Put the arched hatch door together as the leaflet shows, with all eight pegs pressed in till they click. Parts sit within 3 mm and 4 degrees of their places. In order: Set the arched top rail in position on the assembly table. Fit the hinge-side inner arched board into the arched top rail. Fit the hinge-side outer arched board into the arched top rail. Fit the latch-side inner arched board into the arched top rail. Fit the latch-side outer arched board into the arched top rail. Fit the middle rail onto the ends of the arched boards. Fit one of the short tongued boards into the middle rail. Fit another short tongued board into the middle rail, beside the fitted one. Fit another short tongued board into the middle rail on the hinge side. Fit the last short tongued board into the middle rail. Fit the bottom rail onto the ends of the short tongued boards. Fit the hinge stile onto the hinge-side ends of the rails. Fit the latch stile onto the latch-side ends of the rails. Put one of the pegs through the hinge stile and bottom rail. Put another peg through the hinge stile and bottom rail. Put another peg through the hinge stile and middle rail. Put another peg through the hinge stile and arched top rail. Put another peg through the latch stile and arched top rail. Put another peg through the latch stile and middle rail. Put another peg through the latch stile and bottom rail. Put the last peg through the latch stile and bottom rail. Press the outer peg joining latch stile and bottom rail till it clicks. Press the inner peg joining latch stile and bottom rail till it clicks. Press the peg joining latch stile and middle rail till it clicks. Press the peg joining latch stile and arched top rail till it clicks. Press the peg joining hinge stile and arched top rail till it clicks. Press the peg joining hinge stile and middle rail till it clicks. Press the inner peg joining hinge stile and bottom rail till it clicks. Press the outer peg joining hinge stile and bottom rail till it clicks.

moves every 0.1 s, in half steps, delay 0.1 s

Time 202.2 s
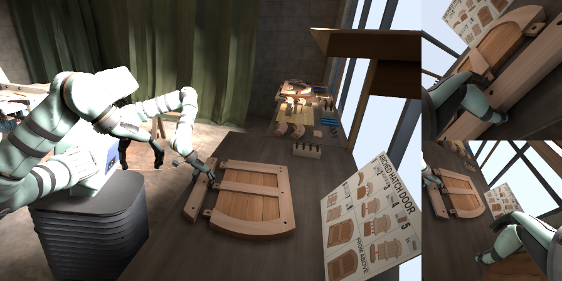C526 R461576370500600500598500522059t512503604i518575605m503575605e389581343 L494658466500600500402500521059t513497605i518425605m503425605e474580539

L497488503497500481500
L495484507494502473500
L495480507494502469500
L498486506495500476500
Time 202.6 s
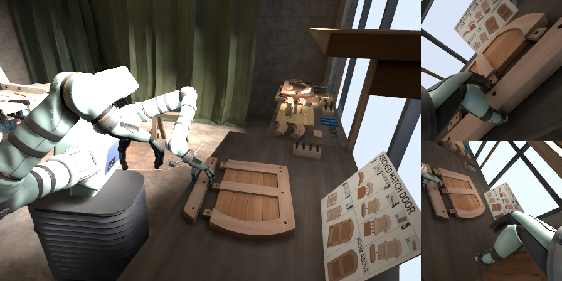C526 R461576370500600500598500522059t512503604i518575605m503575605e389581343 L494655467515599497404516521059t513497605i518425605m503425605e474579539

L504492502497500488500
L516496498
L526496496
L533496495t500497500
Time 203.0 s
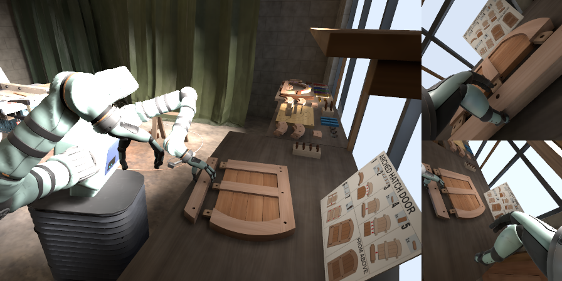C526 R461576370500600500598500522059t512503604i518575605m503575605e389581343 L497654466524597495405524521061t513498604i518425605m503425605e474580538

L535496494e502504496
L535496494t500496500
L533496495
L528496497
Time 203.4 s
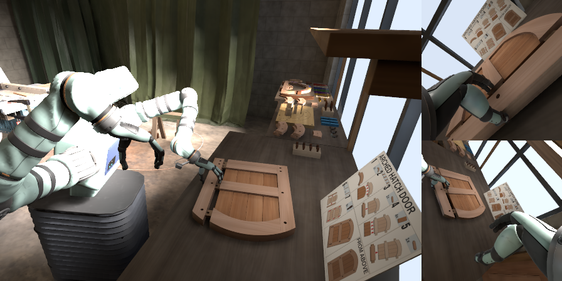C526 R461576370500600500598500522059t512503604i518575605m503575605e389581343 L505654465523597495405524521060t512497604i518425605m503425605e474581538

L520496498t500496500
L514496497
L509496500
L504498500
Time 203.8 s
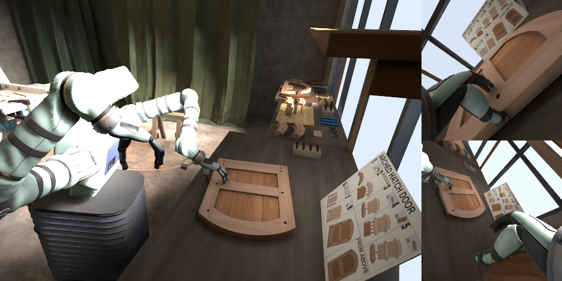C526 R461576370500600500598500522059t512503604i518575605m503575605e389581343 L509654464523597495405524521060t512497604i518425605m503425605e475582538

Lt501495501
hold
Lt501494501
Lt501493501
hold
Lt501492500
L501498503
L499498502t501492500
L494498504
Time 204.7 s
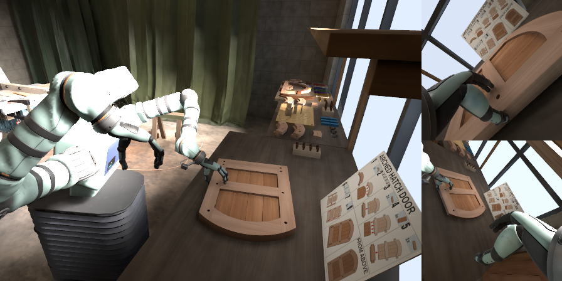C526 R461576370500600500598500522059t512503604i518575605m503575605e389581343 L510654464523597495405524521060t513498604i518425605m503425605e475582538

L489494504t501492500
L491476505503500508500t501493500
L492456503504500517500
L495458502502500516500
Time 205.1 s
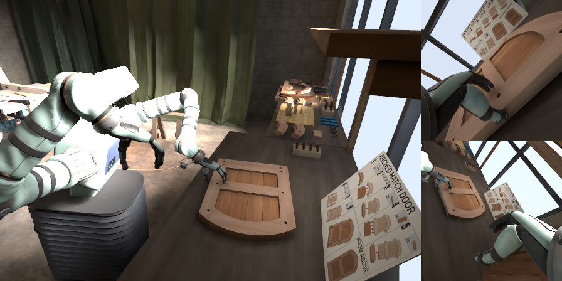C526 R461576370500600500598500522059t512503604i518575605m503575605e389581343 L509652464521598496405521521055t513493604i518425605m503425605e474580538

L495472502502500512500t499503500
L498486504t499505500
L499494502t499505500
hold
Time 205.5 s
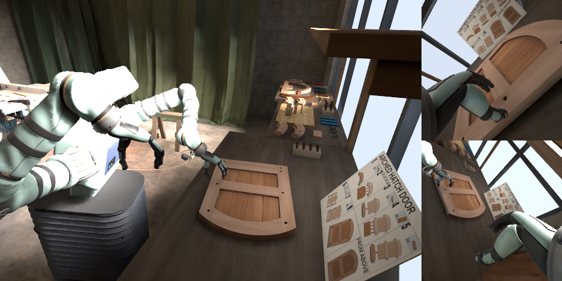C526 R461576370500600500598500522059t512503604i518575605m503575605e389581343 L508646464512599497403513521055t513493605i518425605m503425605e472576540

L497496501t500502500
hold
Lt500502500i500498501m500499500
Lt500507500i501493500m501495500
Lt500511500i502490500m501490500
Lt500512499i502491499m502488500
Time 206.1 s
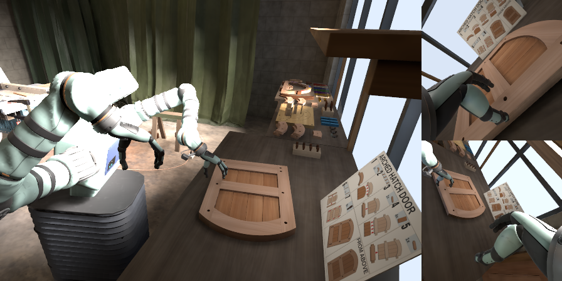C526 R461576370500600500598500522059t512503604i518575605m503575605e389581343 L508646464512599497403513521066t513500605i518420606m504422606e472576539

Lt500509499i501493499m501490500
hold
hold
Lt500501500
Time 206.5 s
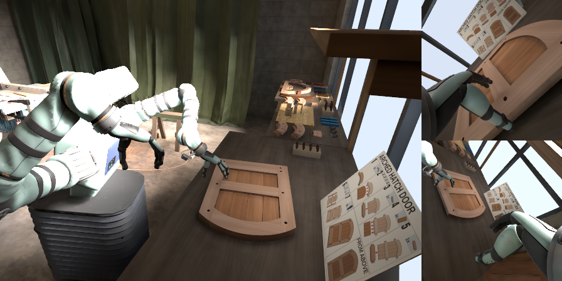C526 R461576370500600500598500522059t512503604i518575605m503575605e389581343 L508646464512599497403513521081t513510603i520412604m505411606e472576539

hold
hold
hold
hold
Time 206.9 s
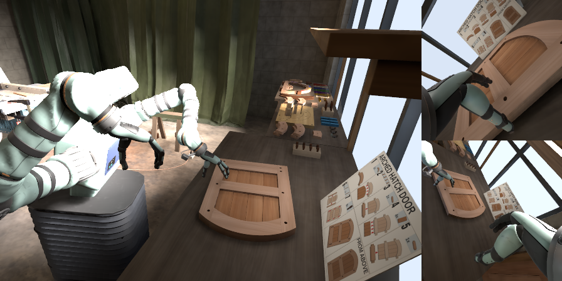C526 R461576370500600500598500522059t512503604i518575605m503575605e389581343 L508646464512599497403513521081t513511603i520411604m505411606e472576539

L500490515500496500500t500495501i500508501m500505499
L505480535500492500500t500489501i500514501m500511499
L511474570499484502500t500488501i500513501m500511500e481478544
L518474604501476503500t500488500i500511500m500513500e473478567
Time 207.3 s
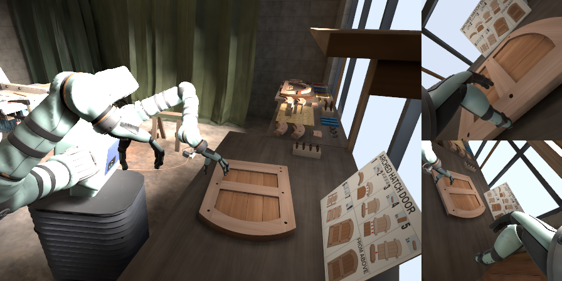C526 R461576370500600500598500522059t512503604i518575605m503575605e389581343 L509644469512599498402512517070t513503605i520422606m505418605e471575542

L521482623501470503500t500488500i500511500m500512500
L523492632500468504500t500488500i500510500m500512500
L525496633500468504500t500488500i500511500m500512500
L523496632501468503500t500489500i500505500m501510500
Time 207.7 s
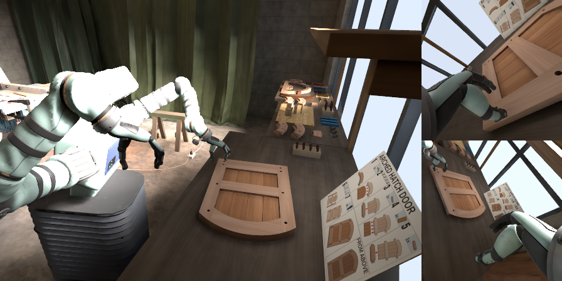C526 R461576371500600500598500522059t512503604i518575605m503575605e389581343 L514641496510600500401510495042t513489605i520435606m505433605e465572559

L525498633501468503500t500497500i500505500m501505500
L524498635501468503500t500497500m500503500e459508559
L523496632501468503500t500498499i500504499
L523496632501468503500t501488497i500507498m500506498
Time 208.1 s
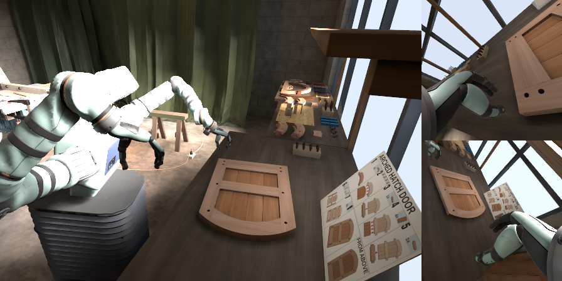C526 R461576371500600500598500522059t512503604i518575605m503575605e389581343 L520641525507600502404507471028t513482605i520441606m505441605e455574575

L525498633500468504500t500498500i500501500m500501500
L525496633498468504500i500498501
L523496632499468502500t500504501
L524496630499468502500e481510518
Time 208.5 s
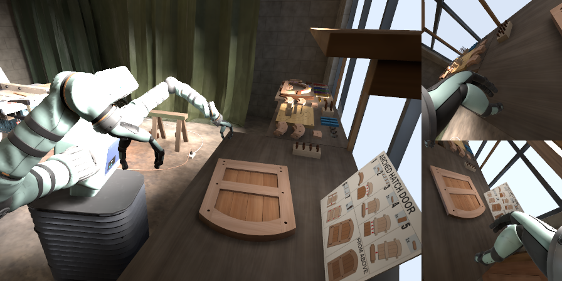C526 R461576371500600500598500522059t512503604i518575605m503575605e389581343 L526641554504600502414504449023t513478604i520443606m505442605e447577585

L524496630499468502500m500499500e492506508
L524496630500468500500t500501500
L523496632500468500500
L523496628499470502500
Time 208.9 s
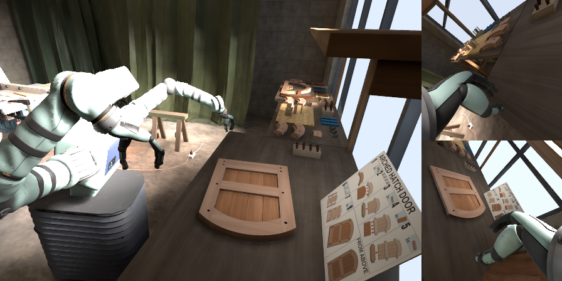C526 R461576371500600500598500522059t512503604i518575605m503575605e389581343 L532641583502600501429502430025t513480604i520442606m505441605e443580589

L522496614499472502500
L518496595500476500500
L510496557503486499500
L506496522503494499500
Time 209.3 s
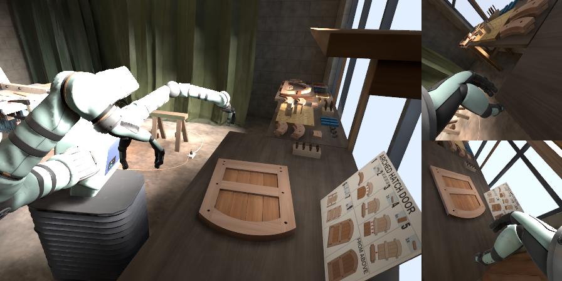C526 R461576371500600500598500522059t512503604i518575605m503575605e389581343 L536641607500600499444499417026t513480604i520442606m505441605e447584587

hold
hold
L498496499
hold
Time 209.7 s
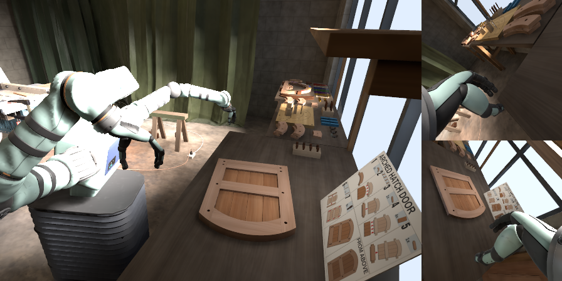C526 R461576371500600500598500522059t512503604i518575605m503575605e389581343 L537641608500600500445500417026t513480604i520442606m505441605e449584587

hold
B504504495
B510512486
B517521476
B524528468
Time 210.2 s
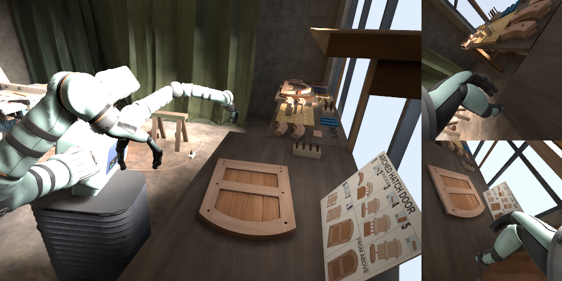C526 R460576370500600500598500519059t512503604i518575605m503575605e389581345 L543640605501600501443501418026t513480604i520442606m505441605e453584587

B530535460
B535540454
B539544448
B542547445
